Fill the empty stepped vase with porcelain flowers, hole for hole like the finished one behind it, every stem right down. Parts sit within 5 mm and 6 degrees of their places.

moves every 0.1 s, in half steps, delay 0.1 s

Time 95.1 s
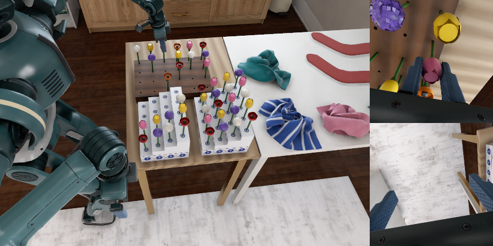C556 R468663305499600499488501599110e414621255 L482707489514599502486500599027e408636518

L500470500e496486502
L500462500e497484504
L500462500
L500462500
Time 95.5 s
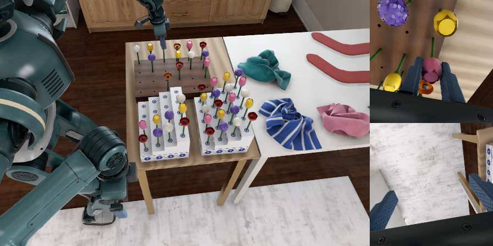C556 R468663305499600499488501599110e414621255 L482702489514599502486500599027e407634518

L499460498
L499450494
L499440485
L494444454
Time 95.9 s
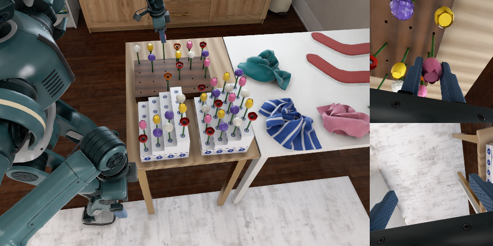C556 R468663305499600499488501599110e414621255 L482693488514599502486500599027e406632519

L492454423
L492466403e542480485
L490476395e553476477
L488484396e559482471
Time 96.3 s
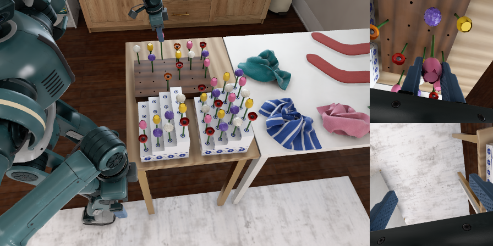C556 R468663305499600499488501599110e414621255 L481682473515599502486500599027e412629516

L489488393
L490490395
L492492394
L495490395
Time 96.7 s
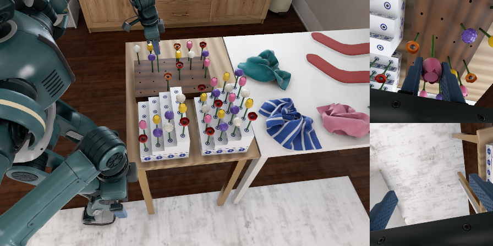C556 R468663305499600499488501599110e414621255 L479679450514599503486500599027e426625509

L498490393e572480435
L504490392e570478427
L510490393498500501500
L522490396
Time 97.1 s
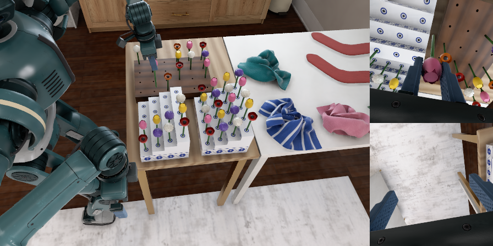C556 R468663305499600499488501599110e414621255 L478677427514599503485499599027e442621495

L532492402
L544496412
L550498427
L540508447
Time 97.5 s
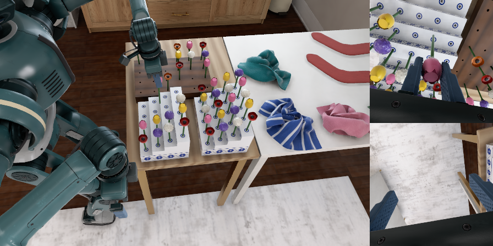C556 R468663305499600499488501599110e414621255 L485676406514599502485500599027e454620476

L526516468
L515524485
L507526496
L501518502
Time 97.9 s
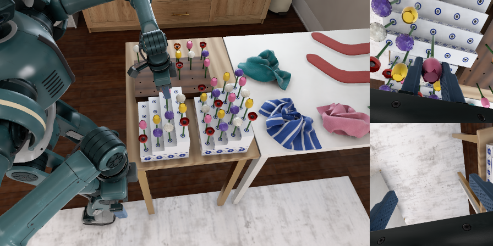C556 R468663305499600499488501599110e414621255 L491679397514599502486500599027e458622467

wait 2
L500500500
hold
L497504499
L496508497
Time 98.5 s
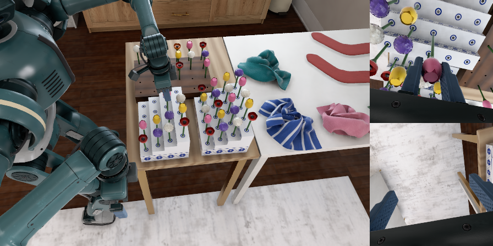C556 R468663305499600499488501599110e414622255 L492681397514599502486500599027e458623467

L497510499
L500510500
L500512500
L500512500
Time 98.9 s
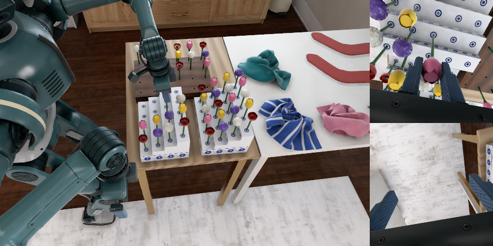C556 R468663305499600499488500599110e414622255 L491683397514599502486500599027e458624467

L500512500
L500510500
L500512500
L500512500
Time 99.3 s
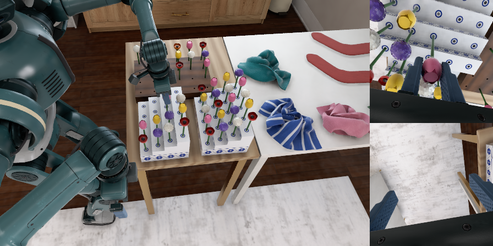C556 R468663305499600499488501599110e414622255 L491685397514599502486500599027e459625467

L501512502
L503510501
L502510499
L502510499
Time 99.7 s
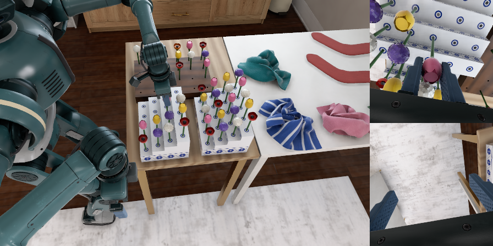C556 R468663305499600499488501599110e414622255 L491688397514599502486500599027e459627467

L500512500
L500512500
L500512500
L502510499
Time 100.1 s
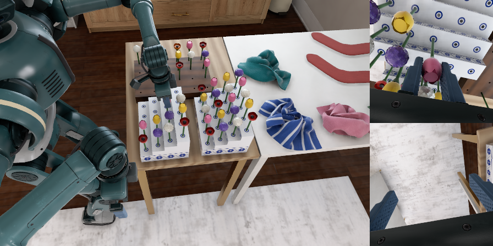C556 R468663305499600499488501599110e414622255 L491691397514599502486500599027e459628467

L503510501
L501508502500500500510
L500506500500500500508
hold
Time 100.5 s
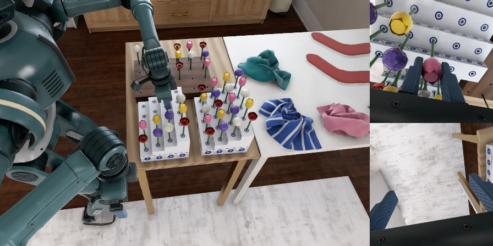C556 R468663305499600499488501599110e414622255 L492693397514599502486500599029e459629466

hold
hold
hold
hold
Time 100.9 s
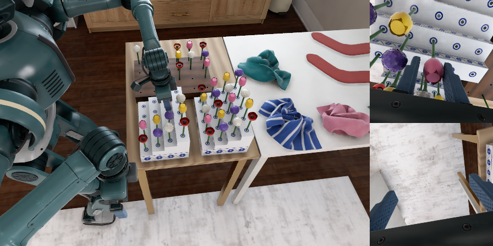C556 R468663305499600499488501599110e414622255 L492693397514599502486500599035e459629466

L500470500
L501442502500500500510
L502430512
L503436528
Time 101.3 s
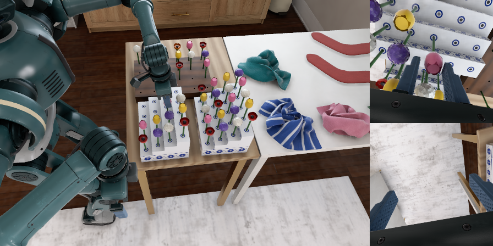C556 R468663305499600499488501599110e414622255 L492687397514599502486500599035e459626467

L508454559e478470548
L511474587
L512492602
L512506602
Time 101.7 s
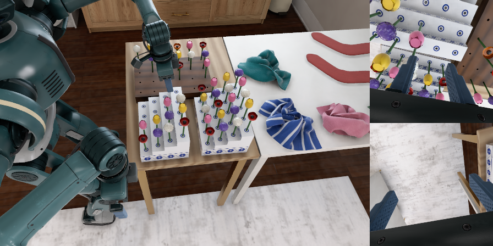C556 R468663305499600500488500599110e414622255 L493677409514599502486500599045e454620476

L514516601
L515520598
L515526598
L516532595
